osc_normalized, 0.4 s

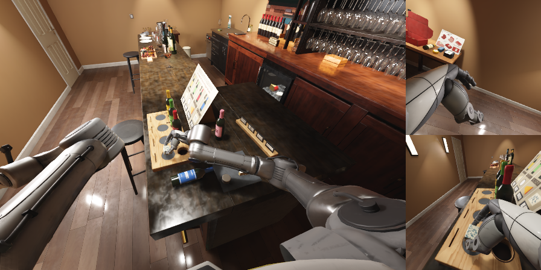R 652 -13 74, 1 63 -77, 100 -2 0, 21, tips 14 25 134, 16 76 135, 7 47 76, -11 44 67. L 686 605 121, 78 32 -54, 39 -92 1, 66, tips 12 -10 134, 25 -91 136, 6 -92 135, -11 -43 71. Base. Head -18 44. Camera 135 -26 634, 68 -23 -69, -31 -95 0

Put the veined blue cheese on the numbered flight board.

[-0.011, 0.002, -0.069, -0.358, 0.001, -0.001, 0.89, 0.000, 0.000, 0.000, 0.000, 0.000, 0.000, 0.000, 0.000, 0.000, 0.000, 0.000, 0.000, 0.000, 0.000, 0.000, 0.000, 0.000, 0.000, -0.26, 0.000, 0.000, 0.000, 0.000, 0.000, 0.000, 0.000, 0.000, 0.000, 0.000, 0.000, 0.000, 0.000, 0.000, 0.000, 0.000, 0.000]
